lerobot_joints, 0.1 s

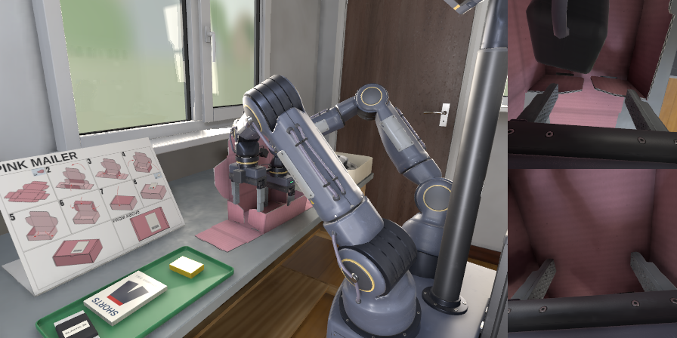R joints -13 44 11 84 -30 63 -53, 511 -66 15, 0 0 -100, 100 1 0, 98. L joints -8 37 18 83 -30 73 -52, 498 93 79, -2 0 -100, -100 -4 2, 87. Torso joints 362. Base. Camera -133 734 447, 66 -70 -28, -73 -69 1
{"right_j1.pos": -12.5, "right_j2.pos": 44.3, "right_j3.pos": 11.1, "right_j4.pos": 84.2, "right_j5.pos": -29.7, "right_j6.pos": 63.1, "right_j7.pos": -53.2, "right_grip.pos": 89, "left_j1.pos": -8.2, "left_j2.pos": 37.1, "left_j3.pos": 17.9, "left_j4.pos": 83.2, "left_j5.pos": -29.7, "left_j6.pos": 73.5, "left_j7.pos": -52.0, "left_grip.pos": 79, "t1.pos": 362.4, "forward.pos": 0.0, "left.pos": 0.0, "turn_left.pos": 0.0}

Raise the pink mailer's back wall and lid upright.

{"right_j1.pos": -12.4, "right_j2.pos": 44.8, "right_j3.pos": 10.7, "right_j4.pos": 84.5, "right_j5.pos": -29.8, "right_j6.pos": 62.3, "right_j7.pos": -52.5, "right_grip.pos": 89, "left_j1.pos": -8.9, "left_j2.pos": 37.7, "left_j3.pos": 17.6, "left_j4.pos": 84.3, "left_j5.pos": -30.8, "left_j6.pos": 71.0, "left_j7.pos": -50.7, "left_grip.pos": 80, "t1.pos": 360.9, "forward.pos": 0.0, "left.pos": 0.0, "turn_left.pos": 0.0}
